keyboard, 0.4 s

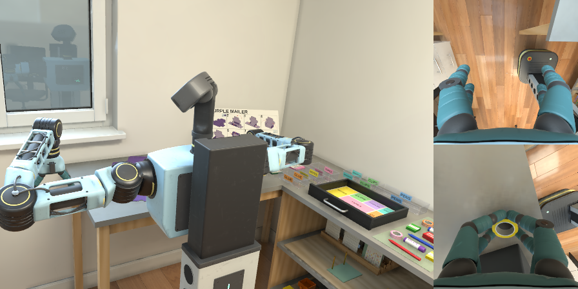R 225 739 1673, 0 100 -1, 12 -1 -99, 0, tips 20 -6 127, 19 8 127, -19 22 131, -19 -23 131. L -486 594 1107, 0 100 0, 85 0 52, 112, tips 19 66 131, 19 -66 131, -19 -66 131, -19 66 131. Base. Camera 1542, 3 32 95, 100 -9 0

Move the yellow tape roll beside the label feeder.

R> f1 w1
